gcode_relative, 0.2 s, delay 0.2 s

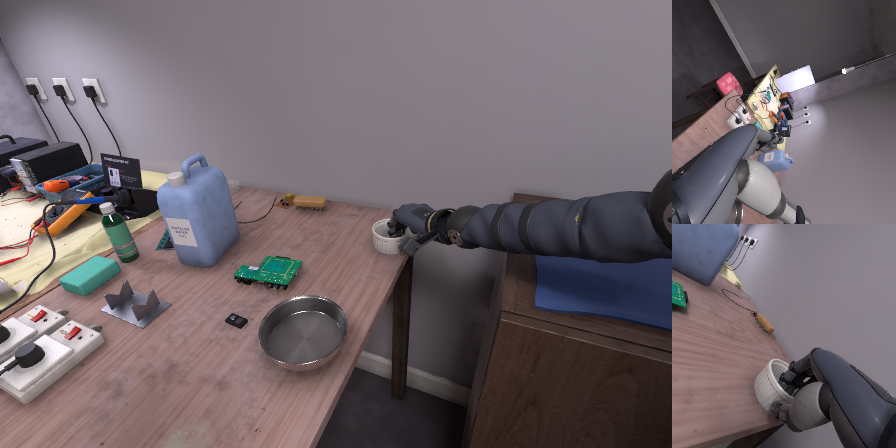R 565 -603 39, 33 -30 -89, 72 -53 45, 11, tips 15 34 124, 21 60 125, 4 60 125, -13 62 122, -28 60 109. L 570 49 449, 30 -94 17, -92 -24 31, 96, tips 15 12 123, 21 -106 124, 4 -106 125, -13 -107 122, -28 -104 102. Camera 382 35 492, 40 -75 -52, -90 -43 -7

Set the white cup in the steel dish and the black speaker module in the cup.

T1 G91 G1 X0.0 Y0.0 Z0.0 A0.0 B0.0 C0.0 S1.9
T1 M100 (thumb) 0.0 1.3 0.0
T1 M100 (index) 0.0 2.3 0.3
T1 M100 (middle) 0.0 -3.3 0.1
T1 M100 (little) 0.0 -1.3 0.0
